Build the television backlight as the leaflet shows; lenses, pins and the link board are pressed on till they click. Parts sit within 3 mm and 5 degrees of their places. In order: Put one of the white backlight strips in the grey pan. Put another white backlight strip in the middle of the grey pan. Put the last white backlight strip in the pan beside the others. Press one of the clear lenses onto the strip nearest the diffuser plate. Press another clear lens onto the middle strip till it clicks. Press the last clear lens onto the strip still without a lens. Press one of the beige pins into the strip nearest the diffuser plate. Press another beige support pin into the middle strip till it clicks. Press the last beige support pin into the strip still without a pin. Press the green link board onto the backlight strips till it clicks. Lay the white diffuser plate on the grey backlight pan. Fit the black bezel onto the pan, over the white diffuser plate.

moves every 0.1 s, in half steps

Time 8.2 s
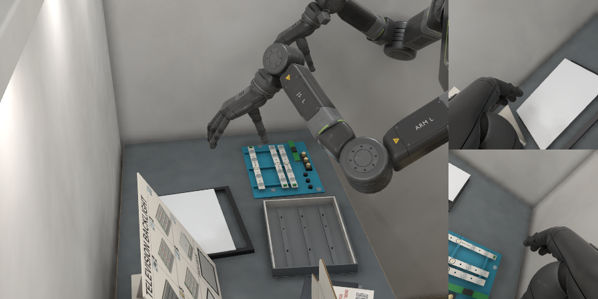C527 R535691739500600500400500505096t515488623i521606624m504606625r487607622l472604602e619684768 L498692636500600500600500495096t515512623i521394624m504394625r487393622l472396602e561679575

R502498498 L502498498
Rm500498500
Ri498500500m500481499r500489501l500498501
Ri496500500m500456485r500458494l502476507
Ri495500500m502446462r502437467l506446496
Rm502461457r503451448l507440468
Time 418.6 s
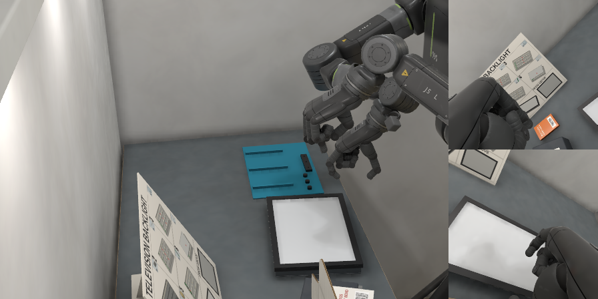C527 R563716627504600495401505516039t514509615i515585616m506543574r490541566l478539559e555674698 L539666570500600500599500490000t521456580i518452625m506457574r490460566l478461560e621651527

hold
R502498502
hold
Lt500500502i499497501
Lt499501515i497483504
Lt497517537i497468504
Lt495545540i499452499l501500500
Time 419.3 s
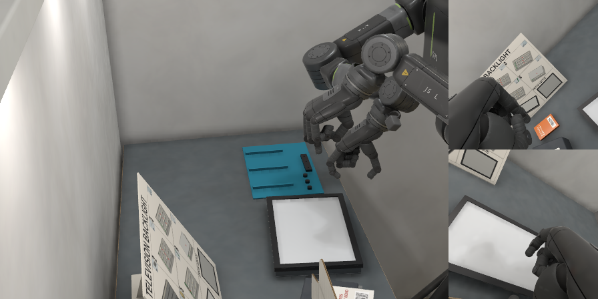C527 R564715627504600495401505516039t515510615i515584616m506543574r490541566l478539559e555673698 L540665570500600500599500490000t520458599i515435628m506457574r490460566l478461560e621651527

Lt496551525
Lt498537506i501475495
Lt499517498
hold
hold
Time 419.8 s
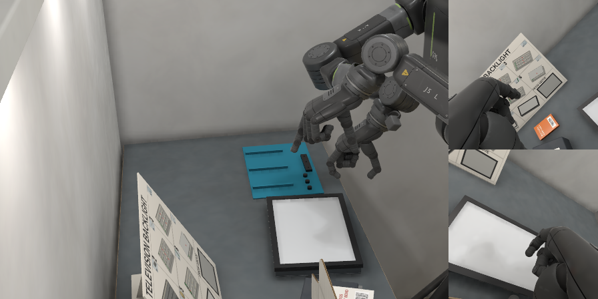C527 R564715627504600495401505516039t515510615i515584616m506543574r490541566l478539559e555674698 L540665570500600500599500490070t515511623i515395624m506457574r490460566l478461560e621651527

hold
hold
hold
hold
hold
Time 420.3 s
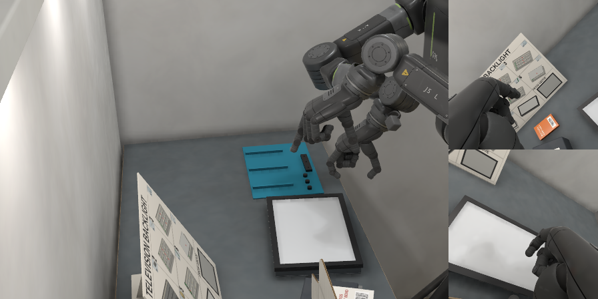C527 R564715627504600495401505516039t515510615i515584616m506543574r490541566l478539559e555674698 L540665570500600500599500490071t515512623i516394624m506457574r490460566l478461560e621651527

hold
hold
hold
hold
hold
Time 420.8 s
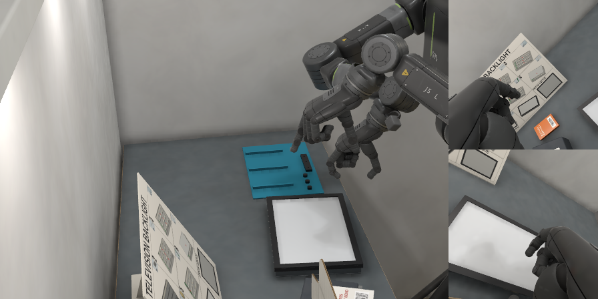C527 R564715627504600495401505516039t515510615i515584616m506543574r490541566l478539559e555674698 L540665570500600500599500490071t515512623i516394624m506457574r490460566l478461560e621651527

done
